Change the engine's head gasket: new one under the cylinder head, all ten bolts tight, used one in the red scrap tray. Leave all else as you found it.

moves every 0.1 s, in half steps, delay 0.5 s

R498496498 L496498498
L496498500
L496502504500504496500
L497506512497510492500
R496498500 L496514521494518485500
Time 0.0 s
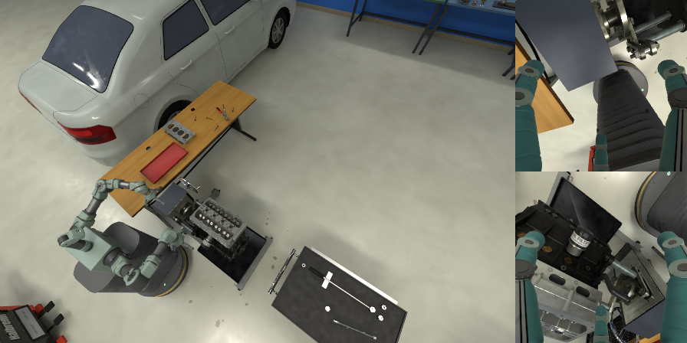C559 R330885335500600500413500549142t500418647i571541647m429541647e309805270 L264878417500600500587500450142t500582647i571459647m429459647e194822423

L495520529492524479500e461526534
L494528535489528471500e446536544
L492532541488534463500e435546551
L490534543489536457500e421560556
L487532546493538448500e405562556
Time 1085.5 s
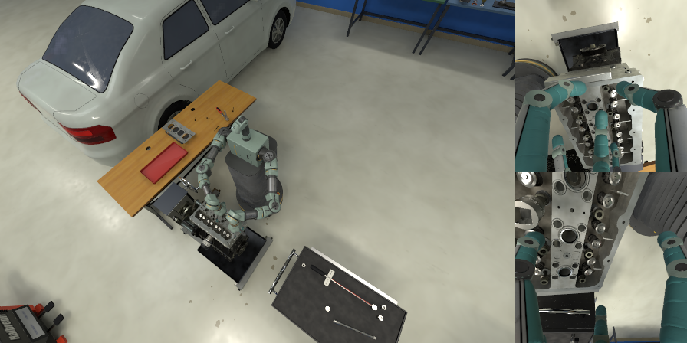C559 R402881387513599506575486564142t500420647i571541647m429541647e371827450 L427872349490598485475483405044t500530646i526485647m474485647e491843383

R518498482
R556498474t500499500
R564496473t500503501
R562498481t500505502
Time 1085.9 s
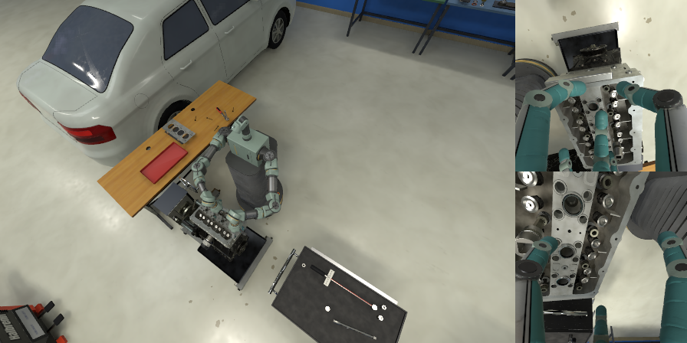C559 R392880392513599505575487565142t500424649i571541647m429541647e359828455 L427872349490598485476483405044t500530646i526485647m474485647e491843383

R560500496t500510503
R519500512t500512504
R472496525t500504501
R443496532t500499500e448498520
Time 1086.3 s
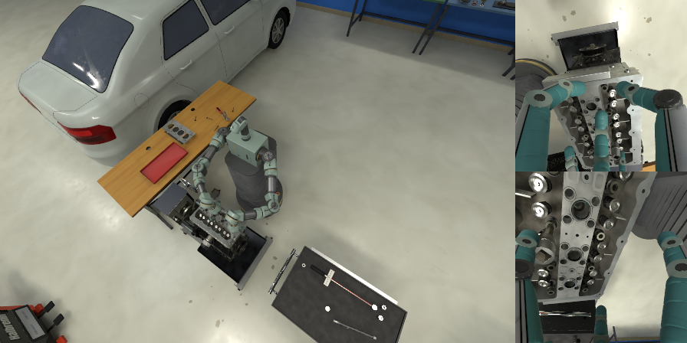C559 R394881388514599506576486564142t500411644i571541647m429541647e363828453 L426873348491598485475483405044t500530646i526485647m474485647e491843383

R439496536
R433496529t500494498
R429496515t500488496
R463498496t500482494
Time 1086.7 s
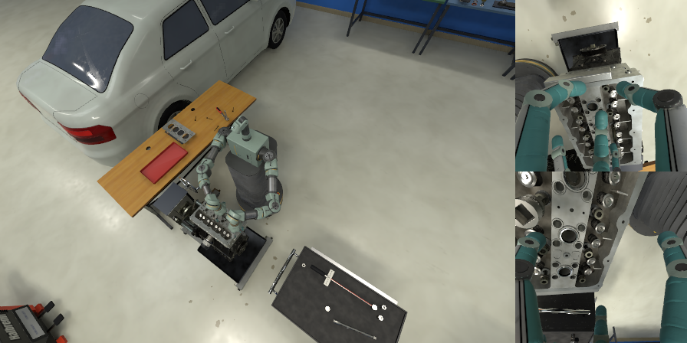C559 R401881387513599505575486564142t500421647i571541647m429541647e368828451 L427872349490598485475483405044t500530646i526485647m474485647e491843383

R520500480t500492497
R558498474t500500499
R566496473t500503501
R563496483t500504502
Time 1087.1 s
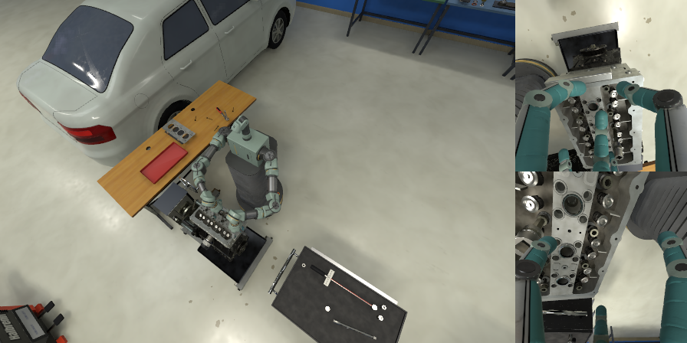C559 R391880392513599505575487565142t500423648i571541647m429541647e359827455 L427872349490598485476483405044t500530646i526485647m474485647e491843383

R560498496t500509505
R519500512t500512505
R474496525t500505502
R443496532t500500499
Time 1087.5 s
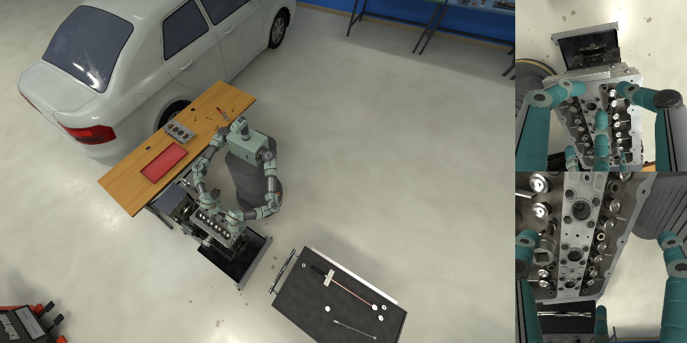C559 R394881388514599506576486564142t500412644i571541647m429541647e363827453 L426873348491598485475483405044t500530646i526485647m474485647e491843383

R439496536t500498499
R431496529t500493498
R425496518t500487496
R440496504t500481494
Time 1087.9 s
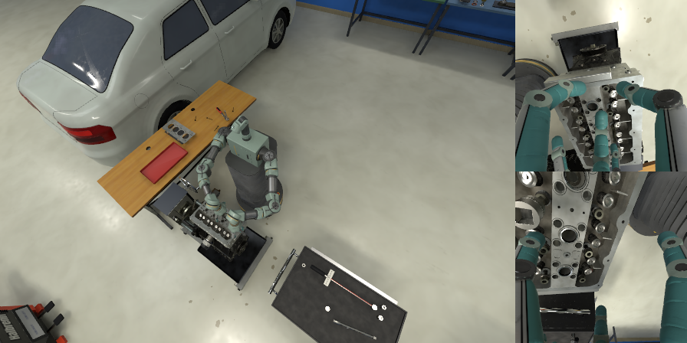C559 R402881387513599506575486564142t500420647i571541647m429541647e371827450 L427872349490598485475483405044t500530646i526485647m474485647e491843383

Rt500490496
R498498502t500499500
Rt500503501
hold
